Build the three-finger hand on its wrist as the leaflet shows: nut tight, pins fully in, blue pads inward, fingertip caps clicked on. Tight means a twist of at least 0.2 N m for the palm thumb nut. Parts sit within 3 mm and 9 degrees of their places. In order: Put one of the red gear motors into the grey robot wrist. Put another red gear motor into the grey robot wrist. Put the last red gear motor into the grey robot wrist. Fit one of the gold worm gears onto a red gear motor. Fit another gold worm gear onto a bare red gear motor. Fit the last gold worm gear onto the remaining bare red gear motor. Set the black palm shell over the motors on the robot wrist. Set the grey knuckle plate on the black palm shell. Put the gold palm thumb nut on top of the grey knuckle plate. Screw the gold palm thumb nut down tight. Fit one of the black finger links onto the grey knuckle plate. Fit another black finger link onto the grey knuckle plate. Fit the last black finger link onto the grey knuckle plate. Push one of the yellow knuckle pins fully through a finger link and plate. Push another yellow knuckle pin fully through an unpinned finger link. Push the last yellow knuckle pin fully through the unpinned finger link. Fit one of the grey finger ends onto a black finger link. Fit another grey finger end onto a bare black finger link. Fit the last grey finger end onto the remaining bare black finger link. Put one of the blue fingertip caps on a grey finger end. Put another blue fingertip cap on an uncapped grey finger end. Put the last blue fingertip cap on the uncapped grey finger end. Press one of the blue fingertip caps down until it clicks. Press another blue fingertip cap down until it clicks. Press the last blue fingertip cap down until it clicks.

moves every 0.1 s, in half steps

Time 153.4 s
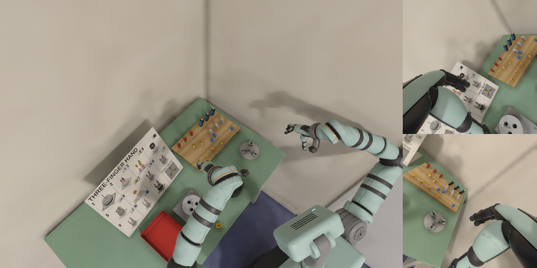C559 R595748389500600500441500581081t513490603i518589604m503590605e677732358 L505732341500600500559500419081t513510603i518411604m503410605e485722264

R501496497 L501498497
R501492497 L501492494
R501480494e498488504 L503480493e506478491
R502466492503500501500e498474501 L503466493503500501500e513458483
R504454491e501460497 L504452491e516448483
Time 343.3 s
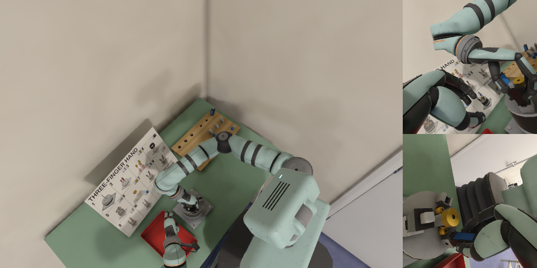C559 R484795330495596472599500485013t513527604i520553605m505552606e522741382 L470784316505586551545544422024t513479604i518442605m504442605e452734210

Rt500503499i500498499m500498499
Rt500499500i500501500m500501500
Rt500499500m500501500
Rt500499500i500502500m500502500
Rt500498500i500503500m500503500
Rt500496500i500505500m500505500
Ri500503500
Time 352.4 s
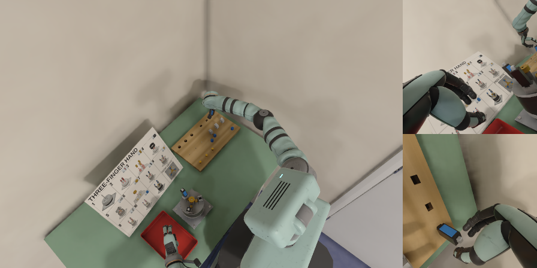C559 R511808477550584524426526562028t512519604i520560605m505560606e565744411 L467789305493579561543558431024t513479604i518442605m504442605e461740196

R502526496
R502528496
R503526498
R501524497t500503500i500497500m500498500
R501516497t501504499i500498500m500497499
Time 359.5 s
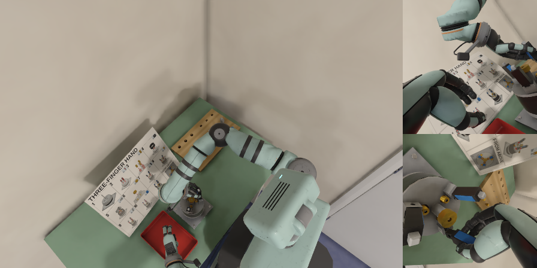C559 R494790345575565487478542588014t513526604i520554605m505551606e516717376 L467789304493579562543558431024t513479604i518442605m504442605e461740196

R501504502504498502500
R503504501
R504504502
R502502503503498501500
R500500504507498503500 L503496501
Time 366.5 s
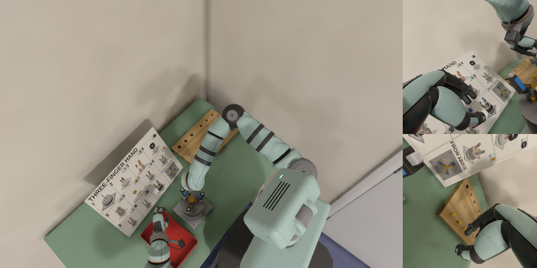C559 R499789372553583520448513584009t513524604i513555605m505537562e529708391 L460783321514582555542546422024t513479604i518442605m504442605e451732211

R513542589513474502500m500500501e545554554
R513546586513474502500
R513548586512474504500
R514548583512476504500
R512550573509480504500
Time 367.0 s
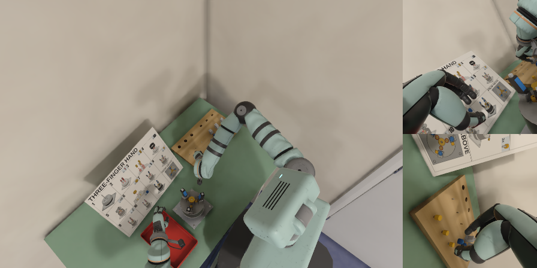C559 R501802397544580541429504570013t513522605i513557606m505537563e543722404 L460783321514582555542546422024t513479604i518442605m504442605e451732211

R509548560507484503500
R506542543504490502500
R504534526504494502500
R502524511
R501516502
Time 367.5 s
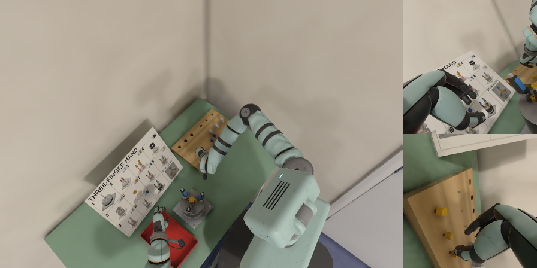C559 R502814408540578547423500564013t513522605i513557606m505537563e548730407 L460783321514582555542546422024t513479604i518442605m504442605e451732211

R502510499
hold
hold
R502498499 L502496499
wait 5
R502496499
hold
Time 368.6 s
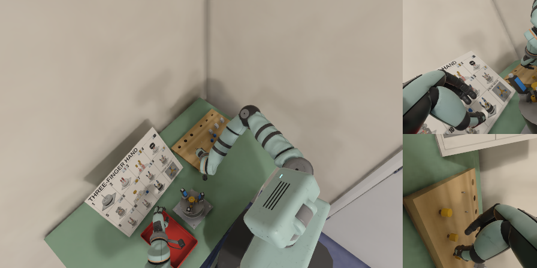C559 R502815408539579548423500564013t513522605i513557606m505537563e548731407 L460783321514582555542546422024t513479604i518442605m504442605e451732211

hold
R502502499
R502510499
R502512499
R502512499t500501500i500499500
R502510499t500506499i500495499m500500499
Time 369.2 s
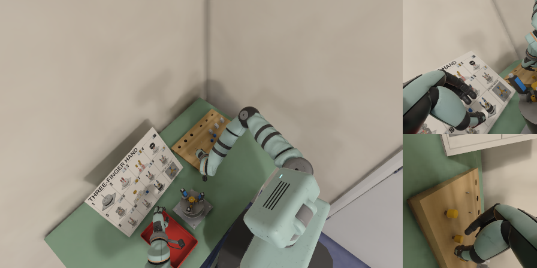C559 R502818408540579548423500564012t513522605i513557606m505537563e547733406 L460783321514582555542546422024t513479604i518442605m504442605e451732211

R503508501t500502500i500497500
Rt500504499i500496499
R502500499t500499500i500501500
Rt500501500i500498500
Rt500503500i500497500
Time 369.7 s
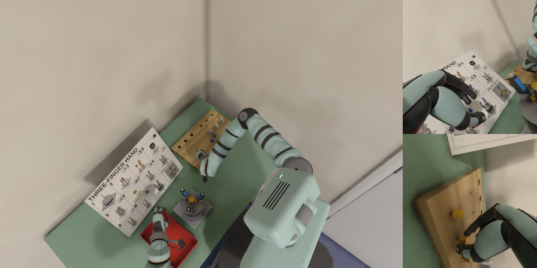C559 R502820408540579547423500564007t513525604i513554605m505537562e547734406 L460783321514582555542546422024t513479604i518442605m504442605e451732211

Ri500496500
Rt500504500i500496500
Rt500503500i501496500
Rt500501500i500498500
Rt501505498i501495498m500500499
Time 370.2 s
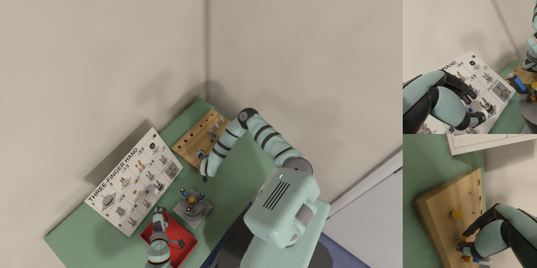C559 R502820408539579548423500564003t513528605i513550606m505537562e547734406 L460783321514582555542546422024t513479604i518442605m504442605e451732211

Rt501509497i501491496m500500497
Rt501510497
Rt501510497i502491497m500500497
Rm500500497
hold
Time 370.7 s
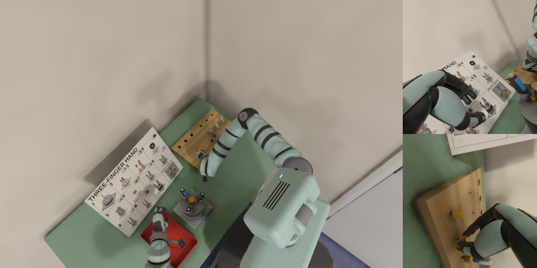C559 R502820408539579548423500564001t513529604i514549605m505537558e547734406 L460783321514582555542546422024t513479604i518442605m504442605e451732211

Rm500500497
R502496499
R502490499
R502484499m500500498
R502476499
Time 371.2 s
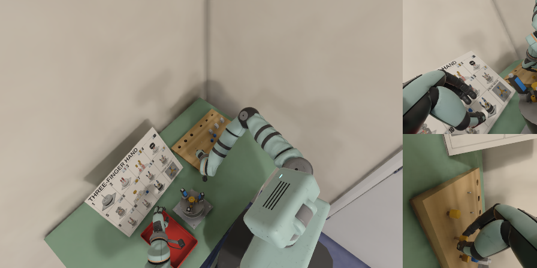C559 R502818408539579548423500564001t513529604i514549605m505537555e548733406 L460783321514582555542546422024t513479604i518442605m504442605e451732211

R502470499
R502464496495502503500m500501499
R500460493491500508500
R500460486485500514500e525466513
R499460479478500518500
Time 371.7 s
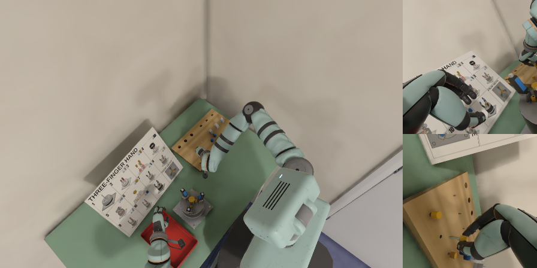C559 R502809406534584542423499564001t513529604i514549605m505538553e552726409 L460783321514582555542546422024t513479604i518442605m504442605e451732211

R496462472475500520500
R496466467473502521500
R495470465472502522500
R495474465472500522500
R495478465471500525500
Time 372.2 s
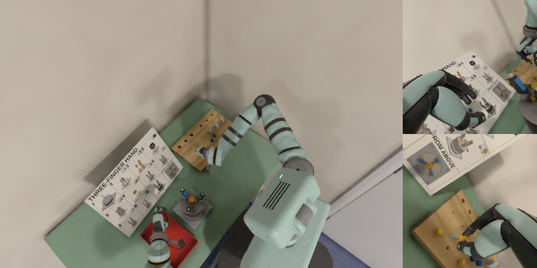C559 R500801396515597518424500565001t513529604i514549605m505538553e563721413 L460783321514582555542546422024t513479604i518442605m504442605e451732211

R496482467471500525500
R496484467472500522500
R495486465472500522500t502510497i500491497
R494488464473500524500e526504505
R494490464473500524500
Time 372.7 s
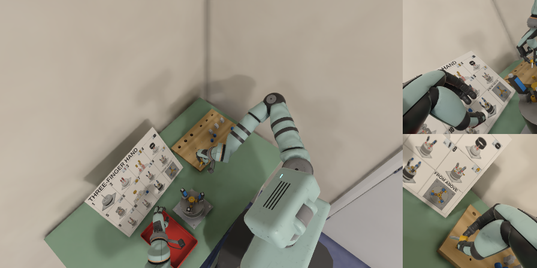C559 R497798386493599491424500565001t513529604i513549605m505538553e572721415 L460783321514582555542546422024t513479604i518442605m504442605e451732211

R496492463471500525500
R495494465471500525500
R494496464473500524500
R493496462473500524500
R494498459473500524500
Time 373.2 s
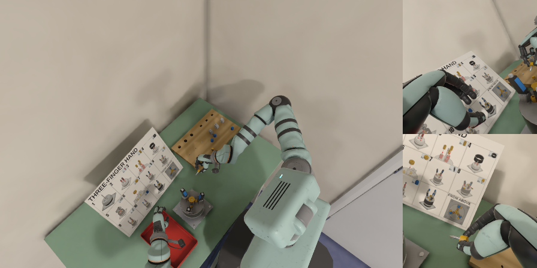C559 R494796375471589466424500565001t513530604i513549605m505538553e579727416 L460783321514582555542546422024t513479604i518442605m504442605e451732211

R494502459473500524500
R491506459471500525500
R490510457471500525500
R491514459473500521500
R491516463478502518500
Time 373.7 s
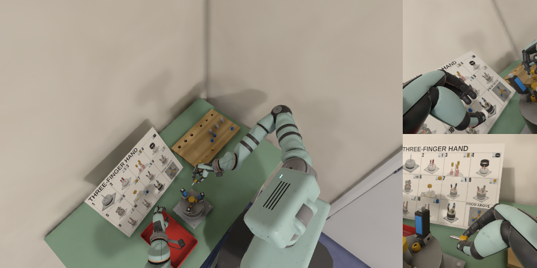C559 R490798363454569445424501565001t513530604i513549605m505538553e583742414 L460783321514582555542546422024t513479604i518442605m504442605e451732211

R491520470485502514500e513574480
R491522478492500510500e511566479
R491514482e500542486
R492504486
R495498492
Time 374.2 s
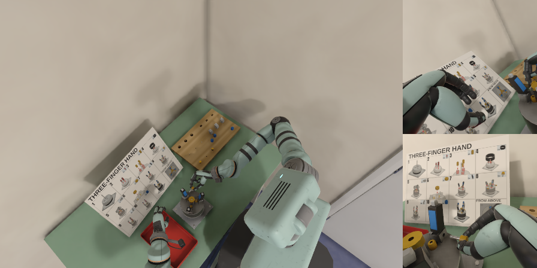C559 R487803357449561440424500565001t513530604i513549605m505538553e584756410 L460783321513582555542546422024t513479604i518442605m504442605e451732211

R500498496
R501498497
hold
hold
R500496496502502499500
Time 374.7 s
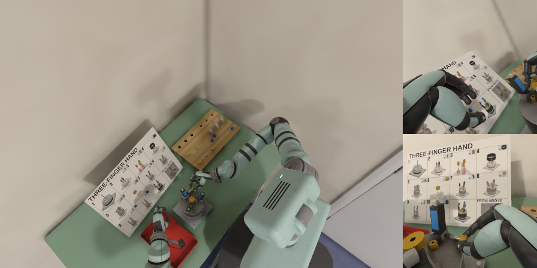C559 R487803356448561440424500565001t513530604i513549605m505538553e584756410 L460783321514582555542546422024t513479604i518442605m504442605e451732211

R497496492503504498500
R496496490
R497496492502502499500
R497498492
R497498495
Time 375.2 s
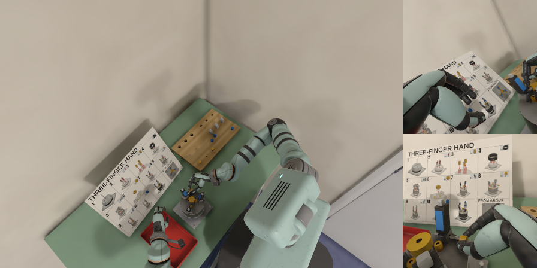C559 R485803354448563442426500567001t513530604i513549605m505538553e581758409 L460783321514582555542546422024t513479604i518442605m504442605e451732211

R498496497
R500496496
hold
R501498497
hold
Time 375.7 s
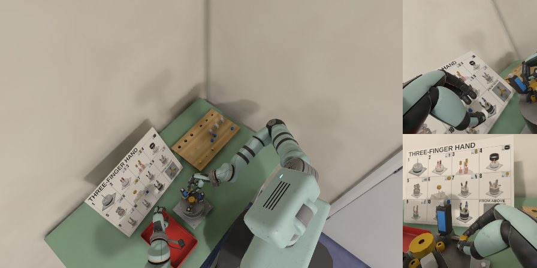C559 R485803354448563442426500567001t513530604i513549605m505538553e581758409 L460783321514582555542546422024t513479604i518442605m504442605e451732211

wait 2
R498496497
R496496493
R495498492
R496498490
R497498492
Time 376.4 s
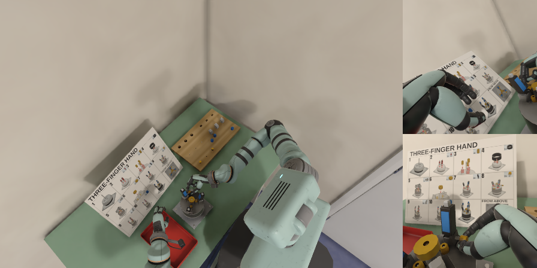C559 R483803352448563442426500567001t513530604i513549605m505538553e579760408 L460783321514582555542546422024t513479604i518442605m504442605e451732211

R496498493
R496496493
R497496495
R500498496
R501498497
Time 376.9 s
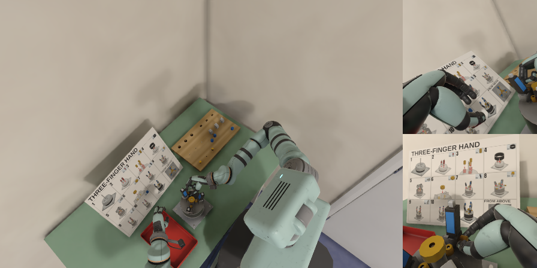C559 R482803351448563442426500567001t513530604i513549605m505538553e577761408 L460783321514582555542546422024t513479604i518442605m504442605e451732211

R501496497
hold
hold
hold
hold
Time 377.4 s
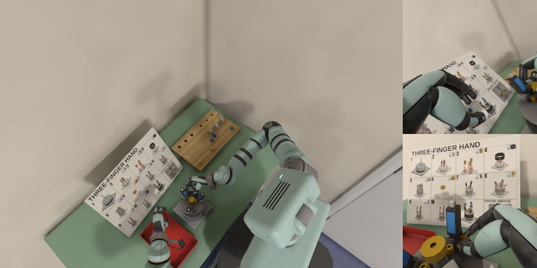C559 R482803350448563442426500567001t513530604i513549605m505538553e577761407 L460783321514582555542546422024t513479604i518442605m504442605e451732211

Rt500504499i501495499
Rt501500500i500499500
Rt500499500i500501500
Rt500498500i500502500
Rt500498500
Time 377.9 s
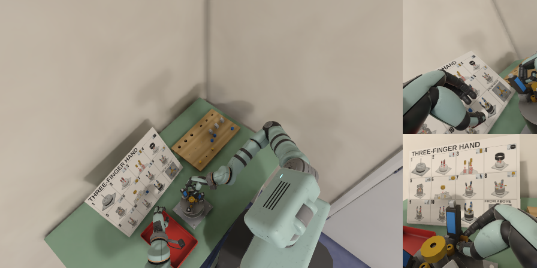C559 R482803350448563442426500567004t513527604i513551606m505538553e577761407 L460783321514582555542546422024t513479604i518442605m504442605e451732211

Rt500497500i500503500
Ri499503500
hold
Rt500499500i500502500m500500502
Rt500499500m500499505
